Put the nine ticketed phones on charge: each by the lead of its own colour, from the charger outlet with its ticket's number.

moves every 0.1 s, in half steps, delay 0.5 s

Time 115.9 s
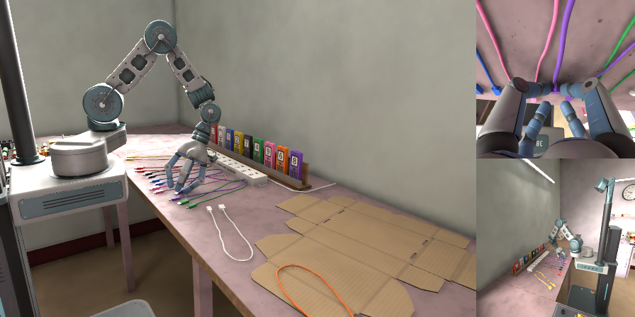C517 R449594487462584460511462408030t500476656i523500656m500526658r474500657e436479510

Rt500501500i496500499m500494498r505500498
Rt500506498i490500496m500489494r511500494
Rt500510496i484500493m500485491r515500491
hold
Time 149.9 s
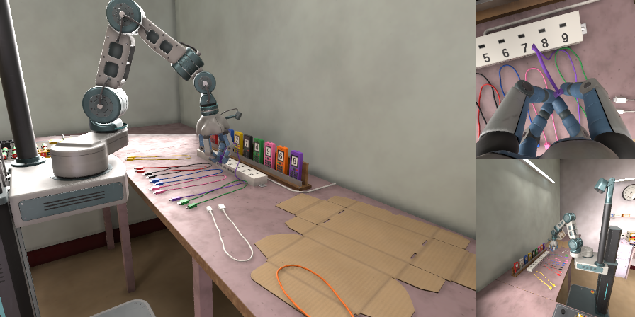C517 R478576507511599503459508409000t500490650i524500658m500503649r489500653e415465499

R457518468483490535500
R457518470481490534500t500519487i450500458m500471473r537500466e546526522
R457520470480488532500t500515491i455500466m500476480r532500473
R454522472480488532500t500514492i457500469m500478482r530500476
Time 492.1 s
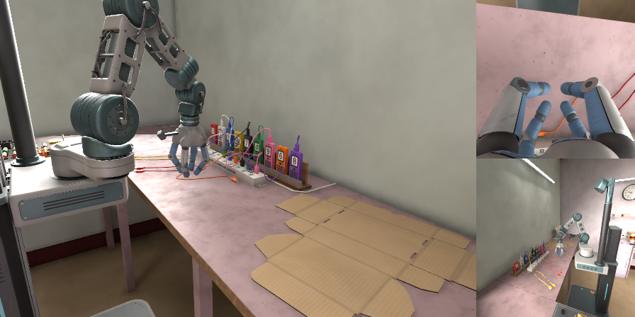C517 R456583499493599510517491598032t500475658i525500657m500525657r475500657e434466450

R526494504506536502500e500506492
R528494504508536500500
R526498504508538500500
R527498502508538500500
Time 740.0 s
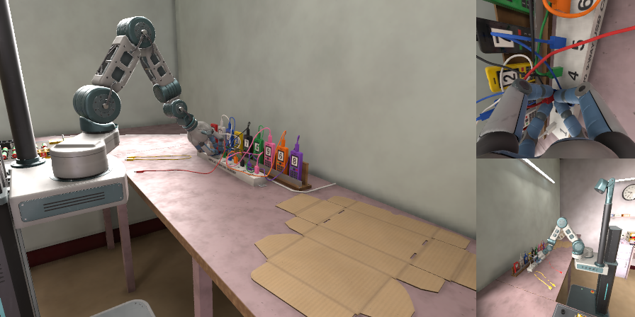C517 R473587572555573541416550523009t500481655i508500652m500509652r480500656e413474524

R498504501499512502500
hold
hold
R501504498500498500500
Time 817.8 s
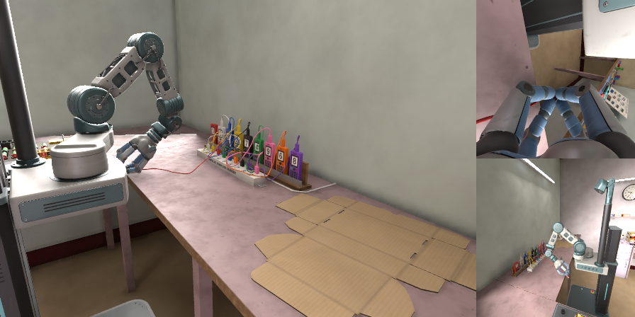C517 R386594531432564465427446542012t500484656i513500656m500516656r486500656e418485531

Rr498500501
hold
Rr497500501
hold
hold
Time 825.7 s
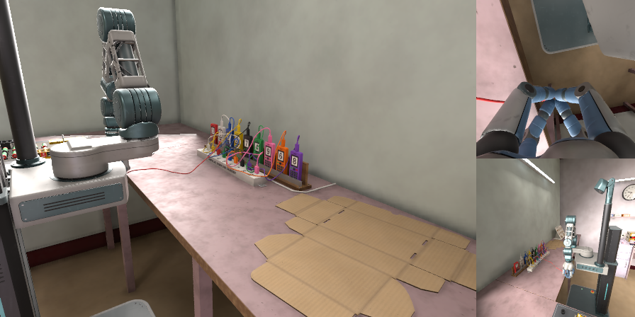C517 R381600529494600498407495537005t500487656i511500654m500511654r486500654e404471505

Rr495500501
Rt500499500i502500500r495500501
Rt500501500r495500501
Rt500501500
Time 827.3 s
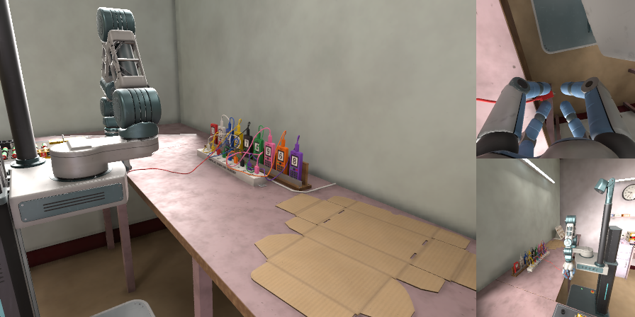C517 R380600529494600498407495537032t500474657i526500657m500526657r475500657e404471505

Rr503500499 B466500500
B482500500
hold
hold
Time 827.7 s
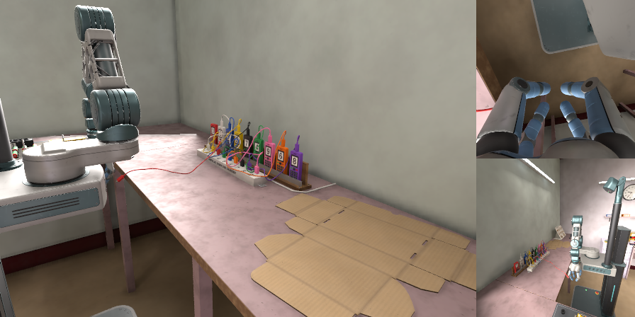C517 R366601519494600498407495537032t500474657i526500657m500526657r470500659e392471496

hold
hold
R506498502504498499500i499500500m500498500r501500500
R513496506511498497500t500505498i492500497m500492497r508500497
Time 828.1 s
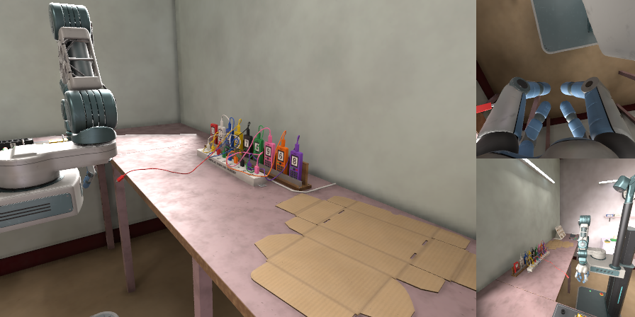C517 R355600512494600498407495537032t500474657i526500657m500526657r474500657e379471488

R520494508523496494500t500501500i499500500m500499500r501500500e507496464
R528492512530494492500t500506498i490500496m500491496r509500496e511494451
R534492512534494491500t500498501i503500501m500503501r497500501e510498445
R535492515538496493500e506502445
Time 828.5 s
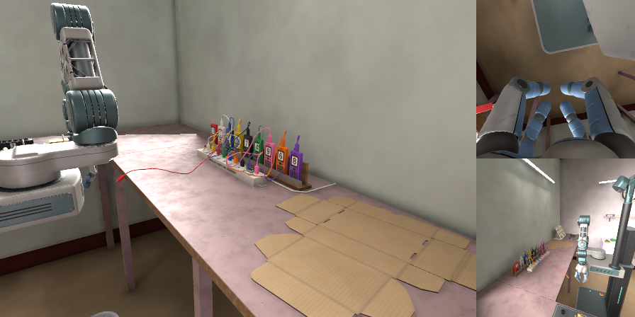C517 R356600512494600498407495537032t500474657i526500657m500526657r474500657e379471488

R535492517538496493500i505500502e500504450
R537490517538498493500e492510458
R537492517537500494500r499500501e488512463
R536492519537500496500e483520472
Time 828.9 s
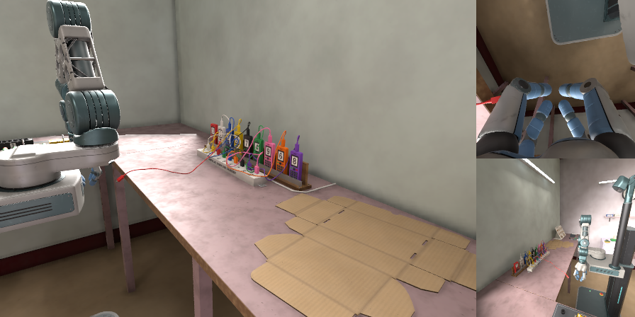C517 R361599515498599515406493532022t500478656i520500656m500520656r480500655e381470482

R536496519532500497500e482524482
R534500519526502497500e484526491
R530508517517502499500e492522506
R526514516508500500500e502522515
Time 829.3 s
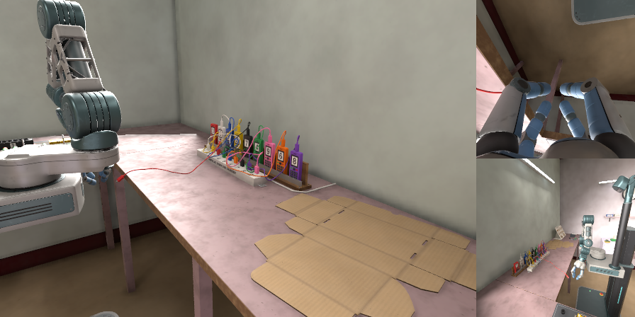C517 R369597520502591541405490528029t500475657i524500657m500524657r476500657e381471471

R523514515e511516514
R514508508e510508507
R508504502e506506502
hold
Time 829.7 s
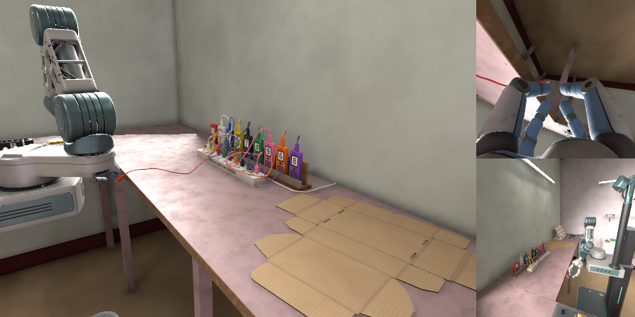C517 R376596524504580560404486526029t500475657i524500657m500524657r475500658e378475467

R500500500
hold
R500502500t500503500i497500500m500498500r503500500
R501506502t500505498i492500497m500492497r509500496
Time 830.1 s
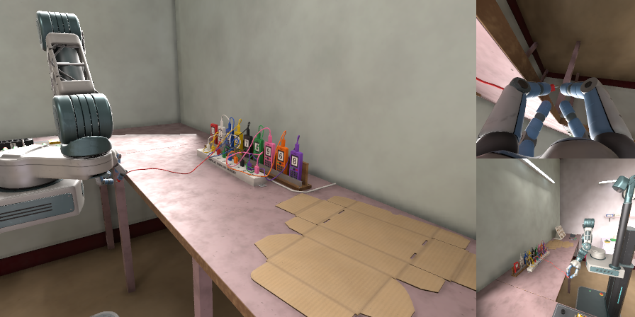C517 R380599527504579561404485525029t500475657i524500657m500524657r475500658e380478470

R503512503t500503500i498500500m500498500r503500500
R505514506t500508496i488500494m500487494r513500494
R504516507t500498501i502500501m500502501r498500501
R506512508t500507497i489500495m500489495r511500495
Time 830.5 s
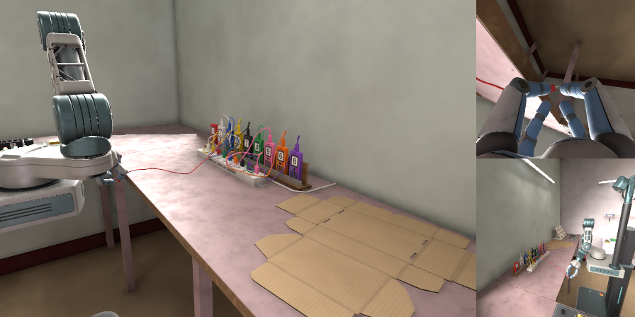C517 R380599527504579561404485525029t500475657i524500657m500524657r475500658e380479470

R505508510t500495502i506500503m500506503r495500503
R503504509t500503499i496500498m500495498r505500498
R502504507t500507497i490500495m500490495r510500495
R501502502i486500493m500486493r513500493
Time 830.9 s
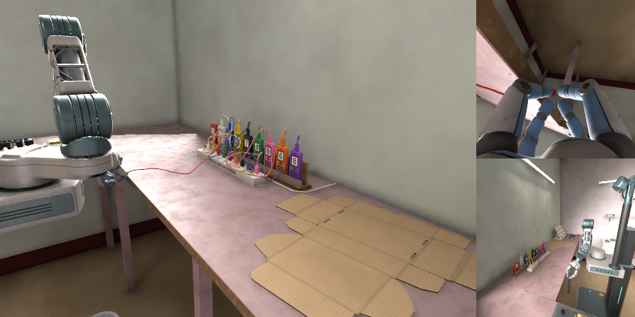C517 R381601528504579561404485526015t500482655i517500655m500516655r484500655e379480472

R502500501t500506497i492500496m500492496r508500496
Rt500502499i499500500m500498499r503500499
Rt500500501i502500501m500501501r500500501
Rt500499501i503500502m500502502r499500501
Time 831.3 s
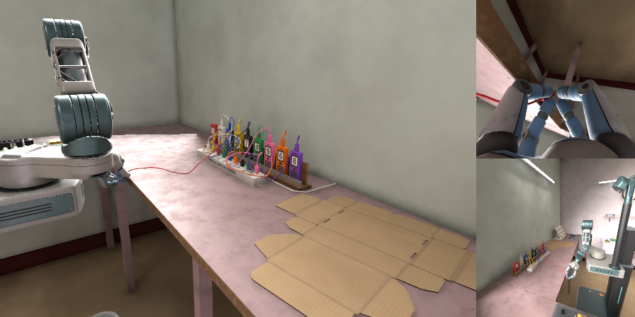C517 R382603530504579561404485525014t500481655i516500654m500515654r485500655e379482475

R499498496t500498501i505500502m500504502r496500501
R496496493t500495501i508500503m500508503r492500502
R492492491498500499500t500493502i510500504m500510503r489500503
R492490491492500498500i509500503m500509503
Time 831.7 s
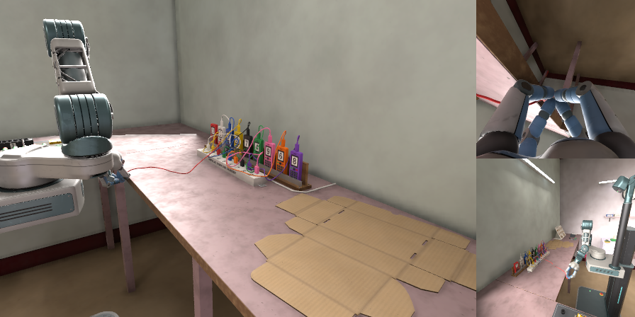C517 R382603530504579561404485525008t500484655i511500653m500511653r488500653e380482475

R492490498482502497500
R494490505475504494500
R493488508468502495500m500501500
R494488507468502497500
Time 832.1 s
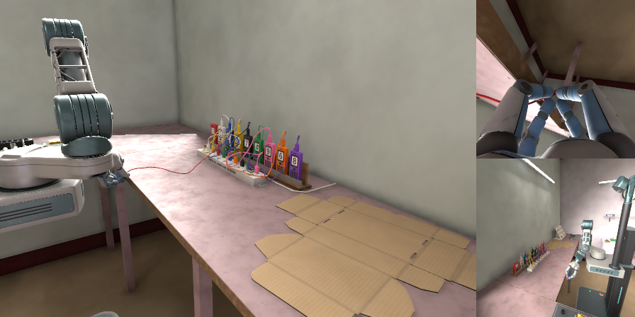C517 R381603529504579561404485526017t500480656i517500655m500517655r483500655e379482474

R494490507472504496500
R494492505480502498500
R497496503488502498500
hold
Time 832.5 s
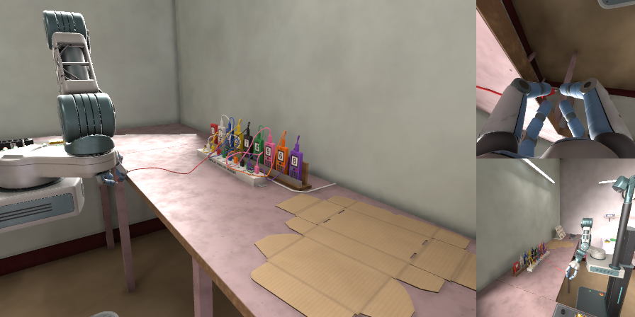C517 R380601528508587549405492529028t500476658i524500658m500523658r476500657e382478473

R500500500500500500500
R500500500
hold
hold
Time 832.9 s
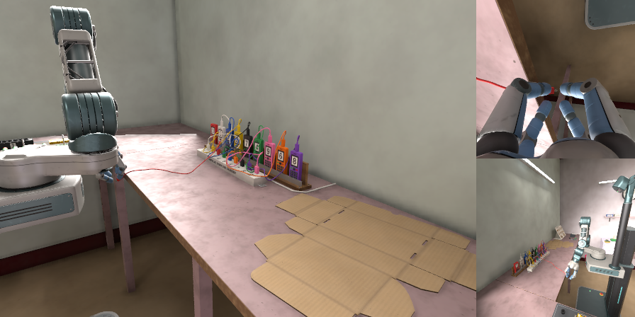C517 R379599529510594533405499531028t500476658i524500658m500524657r476500657e385475476

hold
R503504497508504502500
R504506495515506507500
R506510493519508508500
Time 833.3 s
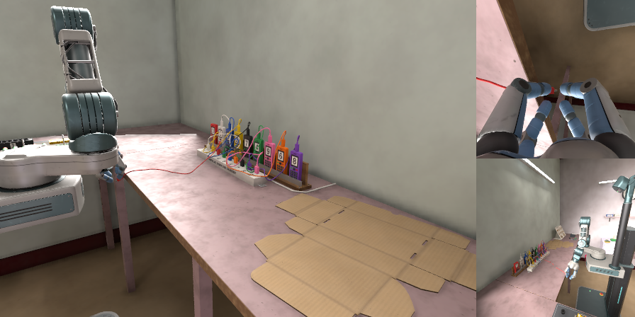C517 R379599529510594532405500531028t500476658i524500658m500524657r476500657e385475476

R507510496517508505500
R508510502510504503500
R507508504
R507506506
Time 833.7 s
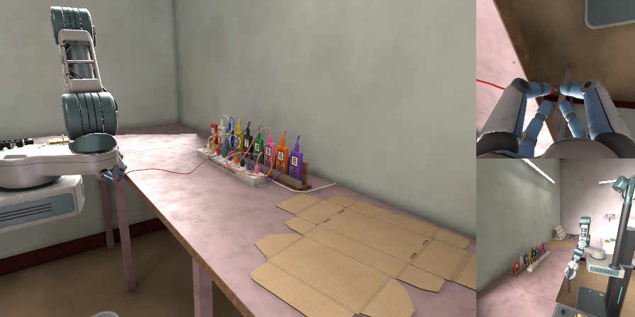C517 R379600529510593535406497533028t500476658i524500658m500524657r476500657e385475476

R505504506
R503502503
hold
hold
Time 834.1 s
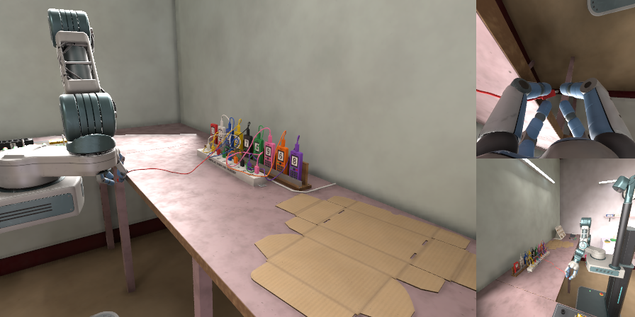C517 R381602529508590543407491536028t500476658i524500658m500524657r476500657e384476475

hold
hold
hold
R502502499
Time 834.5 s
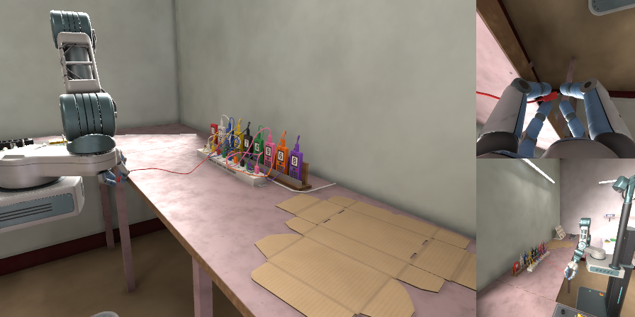C517 R382602530508590543407491536028t500476658i524500658m500524657r476500657e384477477

hold
hold
hold
hold
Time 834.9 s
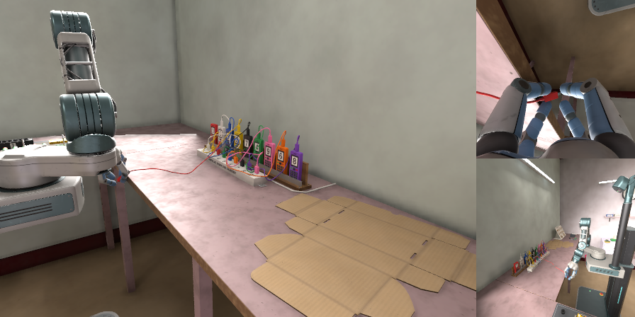C517 R382602530508590543407491536028t500476658i524500658m500524657r476500657e384477477

Rt500505500i495500500m500495500r504500500
hold
Rt500506500i495500500m500495500r504500500
Rt500501500i495500500m500495500r499500500
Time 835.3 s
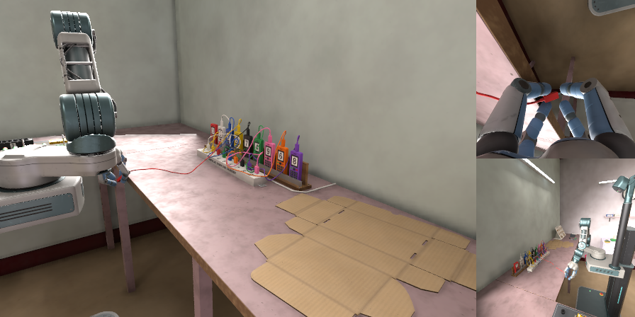C517 R382603529508590543407491536028t500476658i524500658m500524657r476500657e384477477

Rt500502499i498500499m500498499r503500499
Rt500504498i494500497m500494497r508500497
Rt500508496i491500494m500491494r513500494
Rt500508496i490500495m500490495r513500494
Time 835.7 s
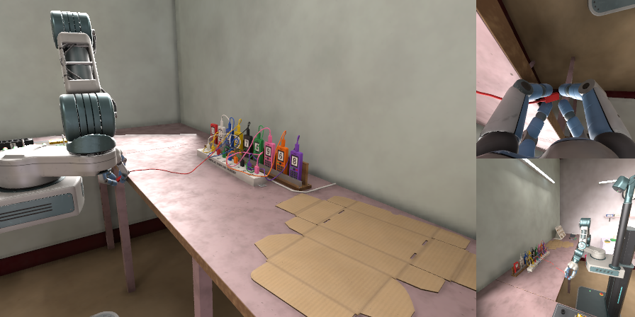C517 R382603529508590543407491536021t500480658i521500658m500520658r479500657e384477477

Ri492500496
Rm500497499
Rm500495498
hold
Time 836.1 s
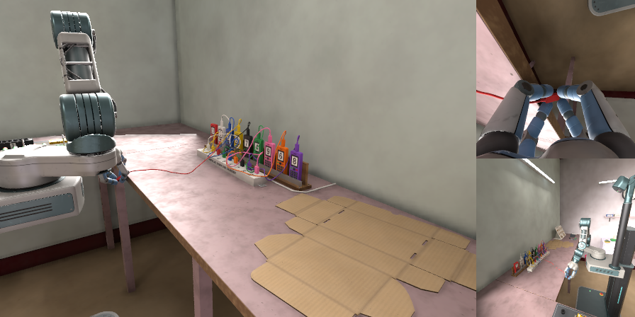C517 R382603529508590543407491536016t500481657i516500656m500517657r480500657e384477477

hold
hold
Rt500513493i487500492m500486491r521500488
Rt500522487i475500482m500474481r534500477
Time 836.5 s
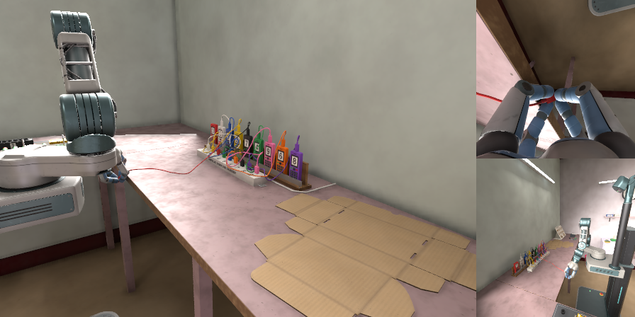C517 R382603529508590543407491536010t500482657i511500653m500512654r481500657e384477477

Rt500526483i471500477m500469475r539500471
Ri471500477
Rt500519489i477500484m500476483r532500478
Rt500516491i482500487m500480486r528500482
hold
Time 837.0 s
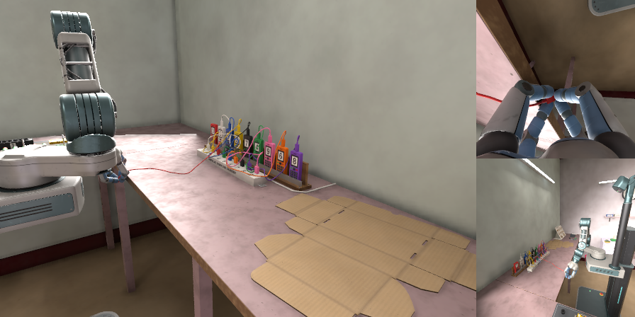C517 R382603529508590543407491536008t500483656i510500653m500510653r481500657e384477477

R500494500
R500488500496500499500
R500480500493500496500
R498472501489500495500
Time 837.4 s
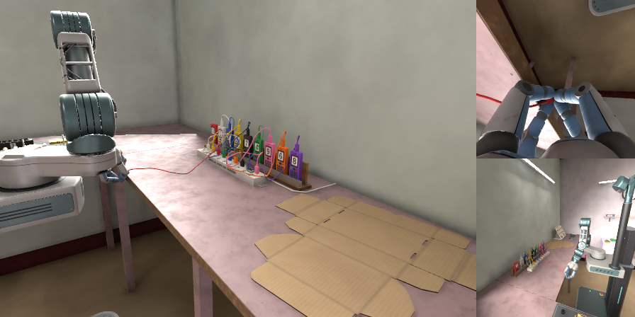C517 R382603529508590543407491536006t500484655i509500653m500510653r482500656e384477477

R498462508488500492500
R497454516486500490500t500517491i480500486m500478485r531501480
R495448532487500488500t500520488i476500482m500475481r534501476
R496446549491500489500t500522486i473500479m500472478r537501472
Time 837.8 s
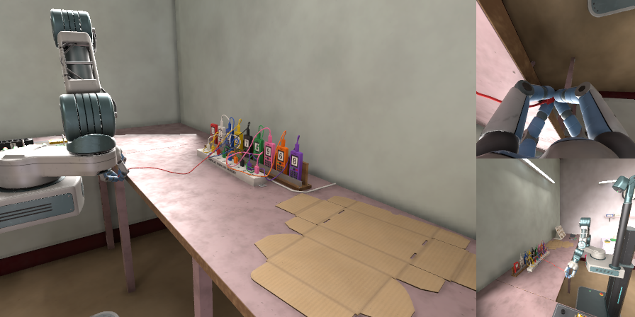C517 R382601529509590542407492536006t500484655i509500653m500510653r482500656e385476476

R496446568496498486500t500524485i471500477m500470476r539501470
R498448583498496485500r539501470
R499450594501496484500t500521488i475500481m500473480r535501475
R504450597503498484500t500523486i472500477m500470476r538501471
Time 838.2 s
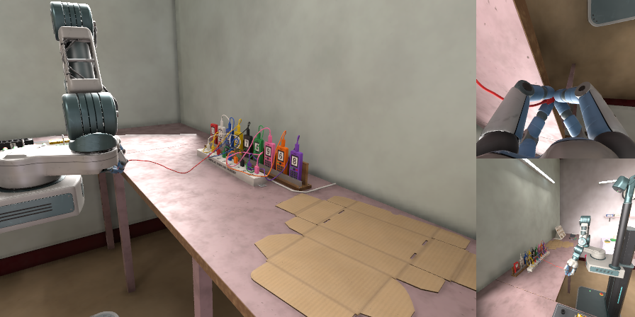C517 R382592531514593533407501536006t500484656i509500653m500510653r482500656e387472473

R513452596505498483500r539501470
R521456596505496483500r539501470
R531460597505494483500r539501470
R540462596506494481500
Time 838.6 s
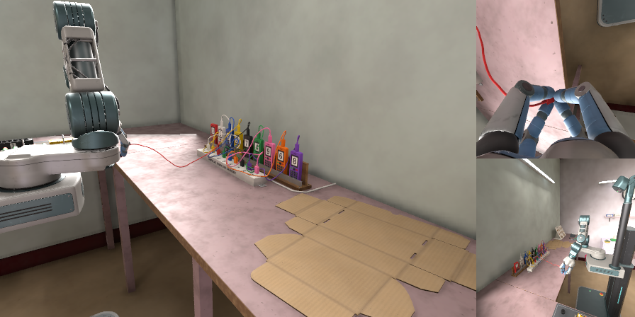C517 R381581547523592531407512534006t500484655i509500653m500510653r482500656e386471478

R545462595508494481500e488526555
R547462594508494481500e490528555
R552466591508494481500e491526556
R555468588508494481500e496530553
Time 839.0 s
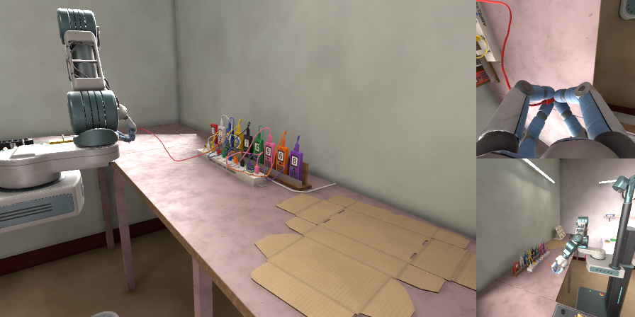C517 R385571567533589533408522532006t500484655i509500652m500510653r482500656e382474489

R563474582508494481500e501528551
R576480573507494483500e510524549
R587488566507494483500e522528538
R595492560507494483500e530530532
